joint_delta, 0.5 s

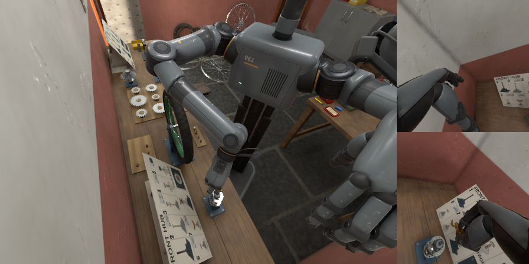R joints 89 36 -90 102 -128 71 -87, 500 55 253, 1 -1 -100, 100 5 1, 10, tips 16 30 123, 24 57 125, 6 55 125, -14 43 57. L joints 78 76 -34 111 82 -99 50, 560 233 641, 0 0 -100, -100 0 0, 96, tips 17 13 122, 29 -106 123, 6 -107 125, -18 -107 121. Torso joints 805. Base. Camera 757 111 892, -53 -32 -79, -56 83 5

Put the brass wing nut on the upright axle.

R464499456504444377420490t502517495i499491497m500493497r500500500 L499501501501501501500500 B500500500
